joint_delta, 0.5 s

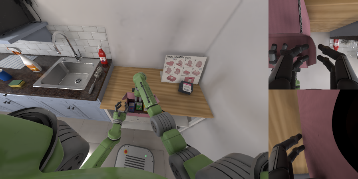R joints -29 12 55 34 45 -125 -112, 522 52 915, -1 1 -100, -100 -8 1, 66, tips 19 -39 147, 18 44 147, -18 39 147, -18 -33 145. L joints -22 -46 14 112 -75 -29 1, 434 168 928, 98 5 -21, -4 100 5, 24, tips 18 20 147, 18 -20 147, -18 -20 146, -18 20 147. Torso joints 761. Base. Camera 103 14 1600, 60 10 -80, 17 -99 0

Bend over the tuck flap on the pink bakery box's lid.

R501508490492501502496499t500500500i500500500m500500500r500506499 L508498505496496559465501t500500501i500500500m500500500r500500500 B500500500
